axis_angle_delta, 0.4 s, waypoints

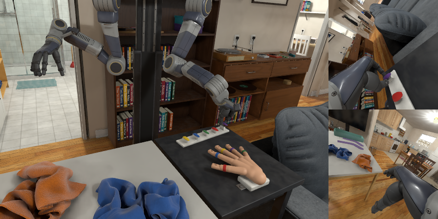R 227 -433 233, 36 15 -92, 87 -42 27, 96, tips 15 -12 123, 21 106 124, 4 106 125, -13 107 122, -28 104 102. L 359 296 47, -25 -5 -97, 38 -92 -5, 3, tips 15 -34 124, 16 -59 126, 6 -44 69, -10 -41 61, -21 -40 55. Base. Camera 1216 -168 510, -89 19 -41, 18 98 6

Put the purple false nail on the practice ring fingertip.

right position: 0.0 0.0 0.0; rotation: -0.50 -0.83 -0.25 0.1
left position: 2.2 -0.6 2.5; rotation: -0.01 -0.01 -1.00 25.1; gripper: 0.0; thumb: 0.1 -0.4 -0.1; index: 0.1 0.4 -0.1; middle: 0.0 0.0 0.0; ring: 0.0 0.0 0.0; little: 0.0 0.0 0.1
base: 0.0 0.0 0.0
